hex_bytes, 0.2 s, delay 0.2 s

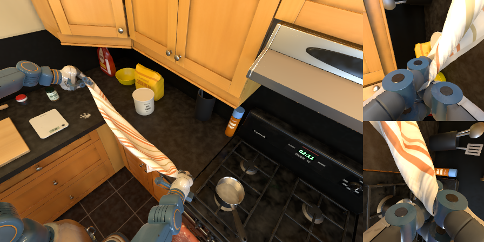R 66 636 288, 31 53 79, 32 -84 44, 0, tips 0 4 110, 23 0 115, -20 -4 113. L -409 519 700, 61 50 61, -36 86 -35, 0, tips 0 -3 111, 24 2 114, -24 4 113. Camera 1870, 6 74 67, 100 -8 0

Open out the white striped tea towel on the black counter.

7F96EA99A82F7DA7DDFFF8008008008008008008008008007FD8258F38017D37E5FFF800800800800800800800800800
